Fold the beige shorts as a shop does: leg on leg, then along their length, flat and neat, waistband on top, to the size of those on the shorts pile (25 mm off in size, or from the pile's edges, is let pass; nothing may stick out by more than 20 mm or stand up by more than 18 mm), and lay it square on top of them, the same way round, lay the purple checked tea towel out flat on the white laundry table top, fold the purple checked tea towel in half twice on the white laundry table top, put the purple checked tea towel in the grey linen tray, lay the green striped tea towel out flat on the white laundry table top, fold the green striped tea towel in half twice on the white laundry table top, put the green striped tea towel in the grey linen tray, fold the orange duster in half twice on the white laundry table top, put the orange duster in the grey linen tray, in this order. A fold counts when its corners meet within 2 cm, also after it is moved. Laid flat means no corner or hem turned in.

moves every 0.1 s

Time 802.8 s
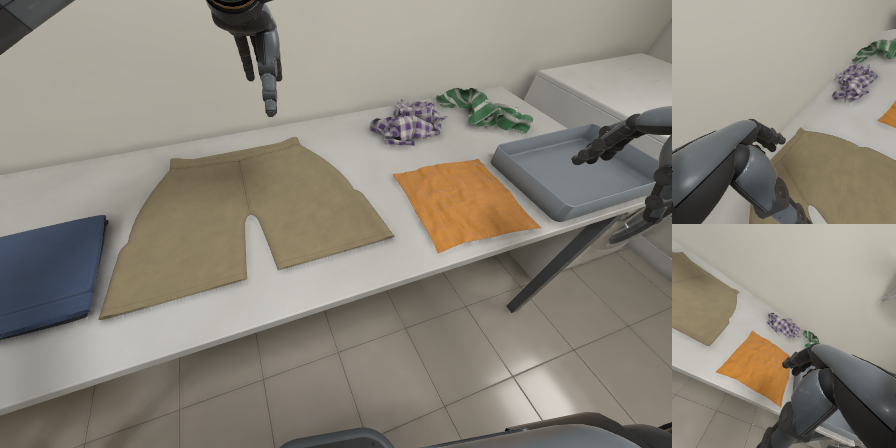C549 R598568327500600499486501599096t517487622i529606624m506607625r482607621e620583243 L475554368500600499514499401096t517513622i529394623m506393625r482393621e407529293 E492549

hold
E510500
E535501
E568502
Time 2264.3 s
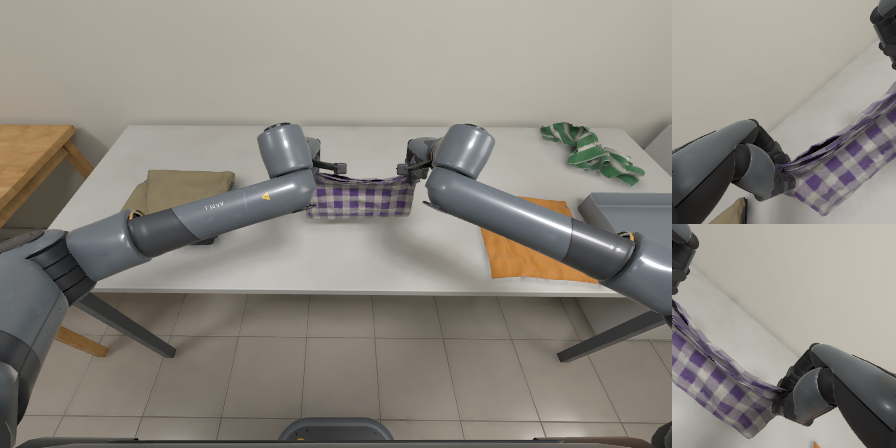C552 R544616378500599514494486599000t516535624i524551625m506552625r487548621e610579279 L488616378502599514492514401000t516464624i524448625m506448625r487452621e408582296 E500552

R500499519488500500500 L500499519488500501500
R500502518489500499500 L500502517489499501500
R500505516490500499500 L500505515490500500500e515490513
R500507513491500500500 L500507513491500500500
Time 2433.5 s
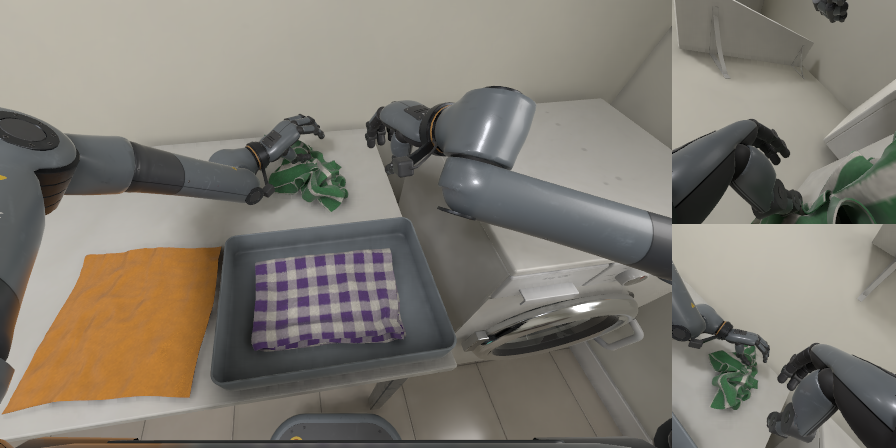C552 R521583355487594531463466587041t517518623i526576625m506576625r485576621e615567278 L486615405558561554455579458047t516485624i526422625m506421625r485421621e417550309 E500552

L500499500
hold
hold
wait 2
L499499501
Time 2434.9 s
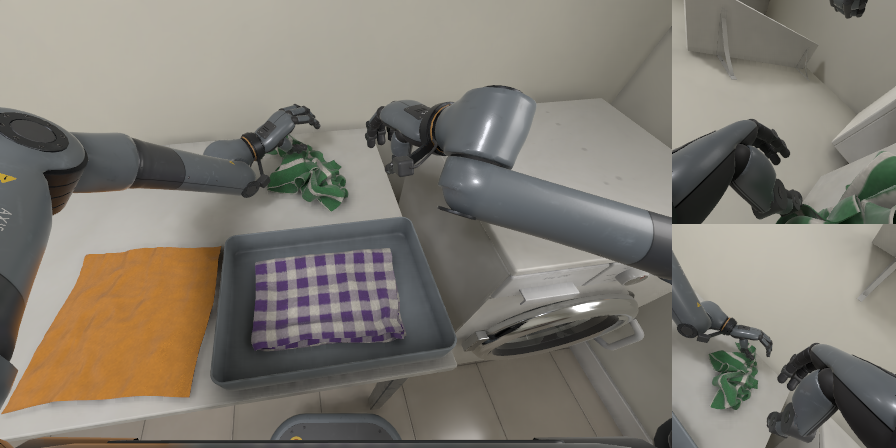C552 R521583355487594531463466587041t517518623i526576625m506576625r485576621e615567278 L483611411560558555457581461047t516485624i526422625m506421625r485421621e419551310 E500552

L496495508
L495497507501500499500
L494500506
L493502504
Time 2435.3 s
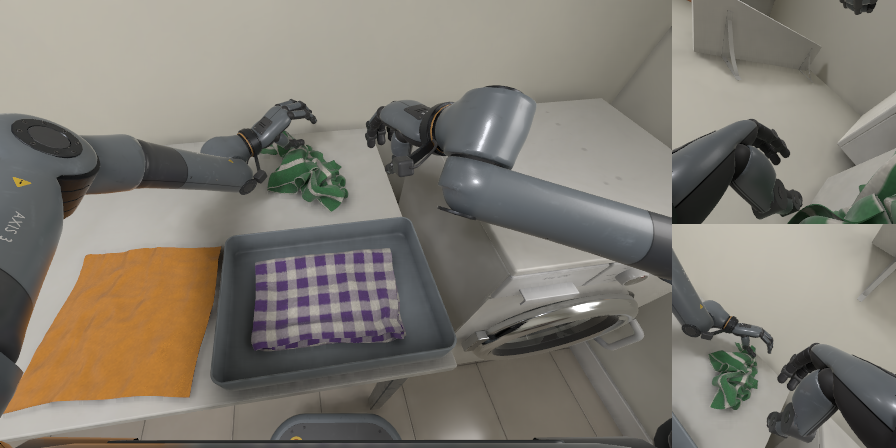C552 R521583355487594531463466587041t517518623i526576625m506576625r485576621e615567278 L481610414561556556458583462047t516485624i526422625m506421625r485421621e420553311 E500552

L492504503
L491505502
L491505502
L492505501
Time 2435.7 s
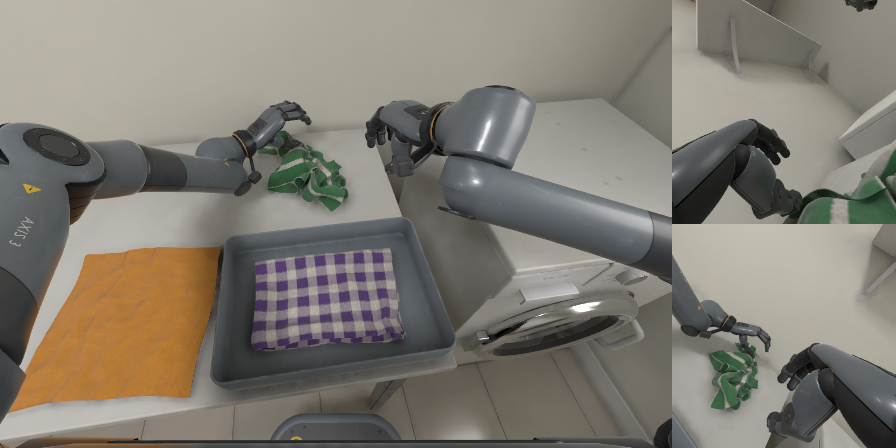C552 R521583355487594531463466587041t517518623i526576625m506576625r485576621e615567278 L477612415561556556459583462047t516485624i526422625m506421625r485421621e421555310 E500552

L493505499
L493504499499500501500
L493503500
L495502500
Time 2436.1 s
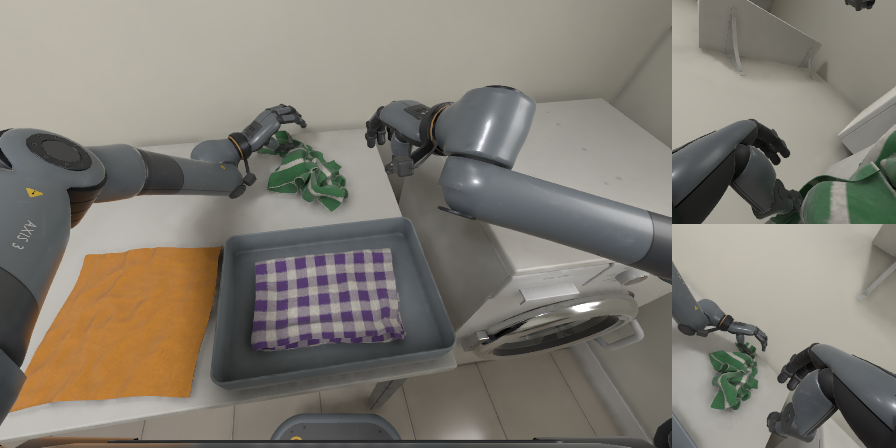C552 R521583355487594531463466587041t517518623i526576625m506576625r485576621e615567278 L474614415560557556458582461047t516485624i526422625m506421625r485421621e420557310 E500552

L497502499
hold
hold
L500500500
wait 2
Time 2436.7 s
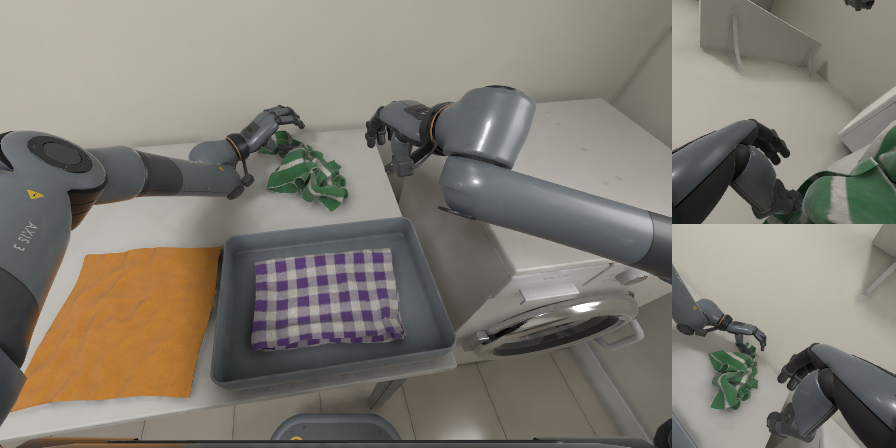C552 R521583355487594531463466587041t517518623i526576625m506576625r485576621e615567278 L473614415560557556458582461047t516485624i526422625m506421625r485421621e420557310 E500552

L501501501
L502502502499501501500
L502504503498502502500
L503505504498502502500
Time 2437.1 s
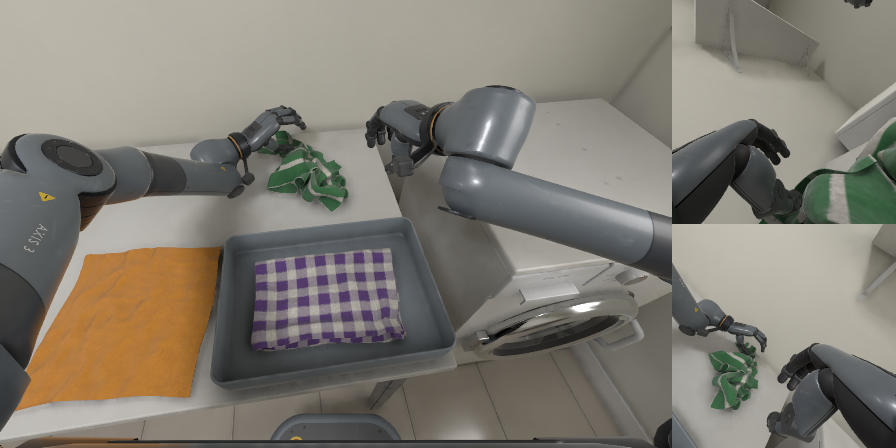C552 R521583355487594531463466587041t517518623i526576625m506576625r485576621e615567278 L474616416560559553455580461047t516485624i526422625m506421625r485421621e421558310 E500552

L504505504
L505504503499500501500
L506504503499500502500
L506504502499500502500
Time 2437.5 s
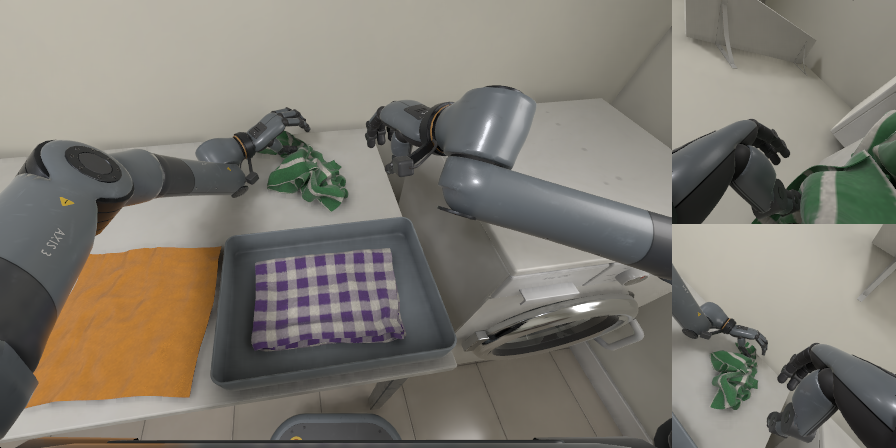C552 R521583355487594531463466587041t517518623i526576625m506576625r485576621e615567278 L477618417559562552453579460047t516485624i526422625m506421625r485421621e425561311 E500552

L506504502498500502500e503504500
L507503502
L506502502499500501500
L505501501
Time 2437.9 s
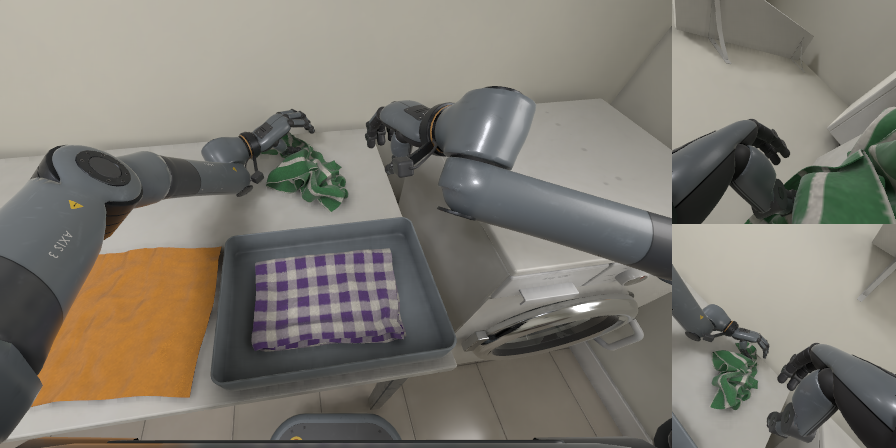C552 R521583355487594531463466587041t517518623i526576625m506576625r485576621e615567278 L479620418558564550452577458047t516485624i526422625m506421625r485421621e427563311 E500552

L504500501
L504501501
hold
hold
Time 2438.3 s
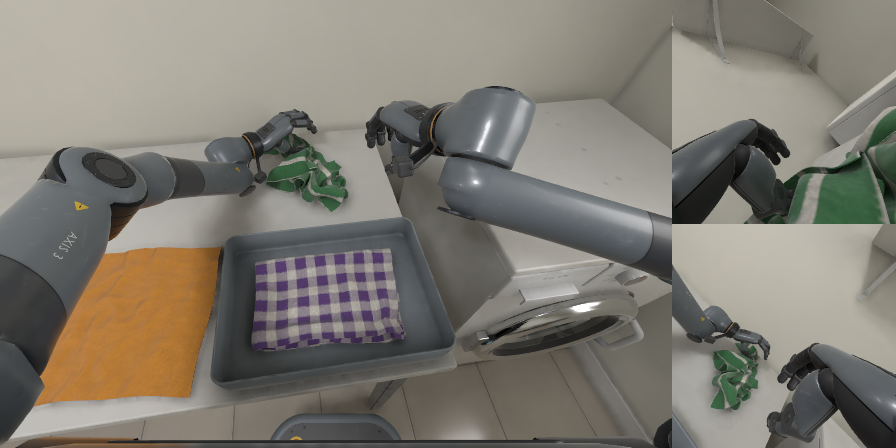C552 R521583355487594531463466587041t517518623i526576625m506576625r485576621e615567278 L481620418558564550452577458047t516485624i526422625m506421625r485421621e428563311 E500552

hold
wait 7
L500499500499500502500
L501499501497499503500t500501500i500499500m500499500r500499500
L502499501496498504500
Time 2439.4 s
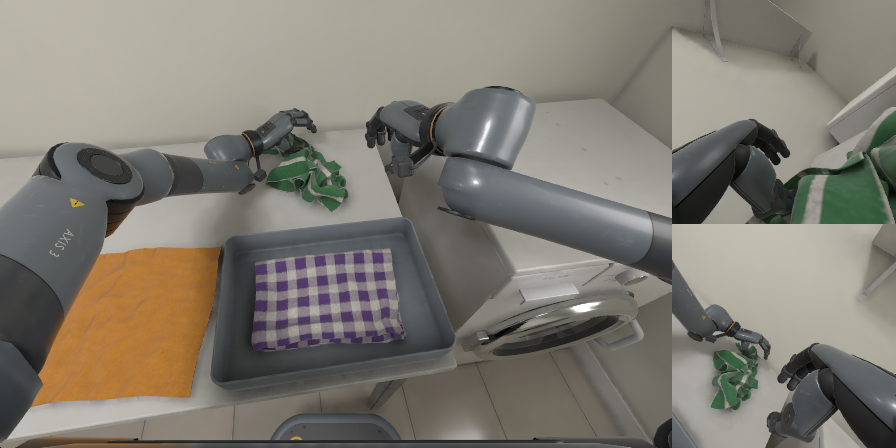C552 R521583355487594531463466587041t517518623i526576625m506576625r485576621e615567278 L481620419556566549450575456047t516485624i526422625m506421625r485421621e427561312 E500552

L503500501495498506500t500502500i500498500m500498500r500498500
L503499502494498506500
L503500502494498506500
L503500502494498506500i500499500r500499500
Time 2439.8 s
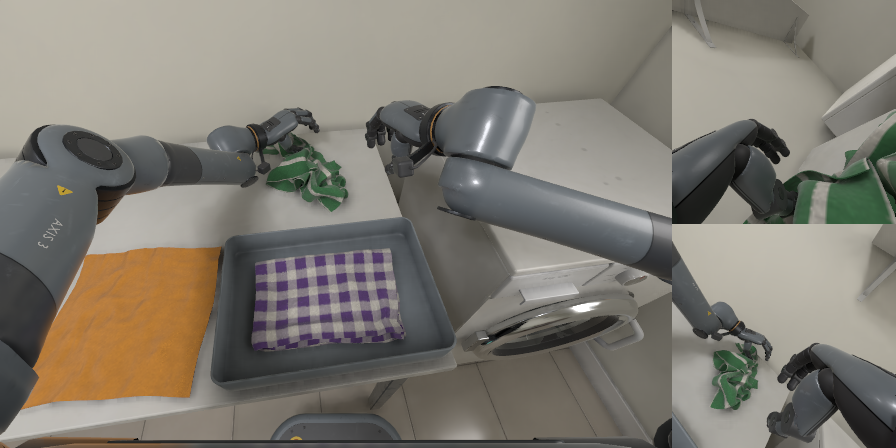C552 R521583355487594531463466587041t517518623i526576625m506576625r485576621e615567278 L482620419550574546446568450051t516487624i527420625m506419625r484420621e427556312 E500552

L502499501494498506500
L502500501494499506500
L502500501494499506500
L502501501494499506500
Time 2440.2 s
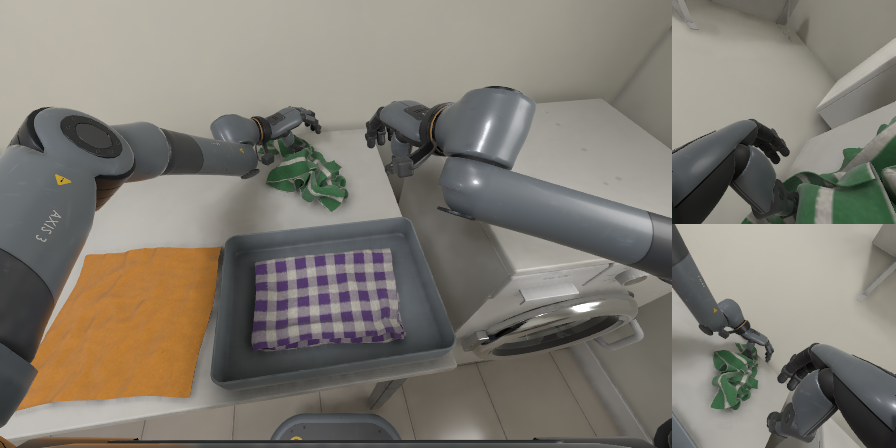C552 R521583355487594531463466587041t517518623i526576625m506576625r485576621e615567278 L482621420540583539441556442051t516487624i527419625m506419625r484419621e429552313 E500552

L501500501494499506500e504495501
L502501501494499506500
L502501501495499506500
L502501501495499506500
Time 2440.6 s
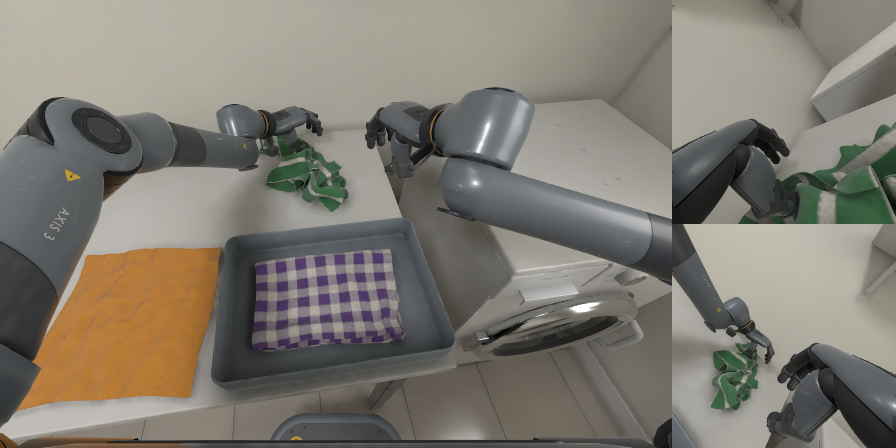C552 R521583355487594531463466587041t517518623i526576625m506576625r485576621e615567278 L483622420532589532437545437051t516487624i527419625m506419625r484419621e433550314 E500552

L501501501495499505500e506500501
L501501501497499503500
L499501501498499502500
L500499500
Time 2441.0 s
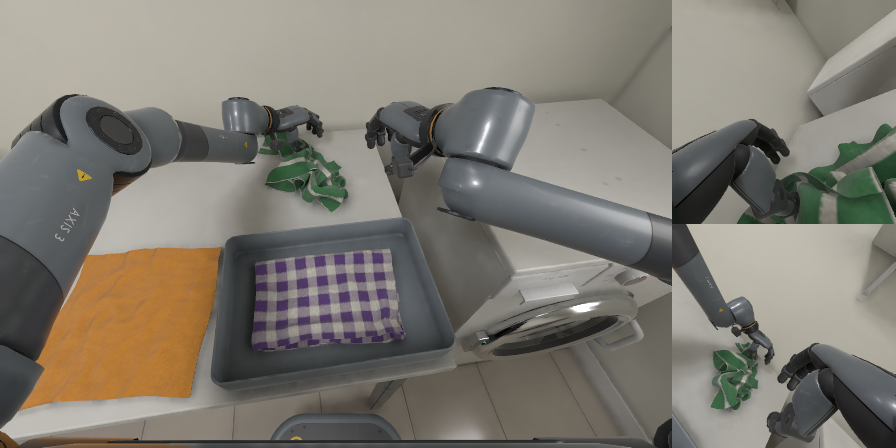C552 R521583355487594531463466587041t517518623i526576625m506576625r485576621e615567278 L483622420526593527436537433051t516487624i527419625m506419625r484419621e435550314 E500552

hold
hold
hold
L499501500499500501500t501499500m500501500r500502500
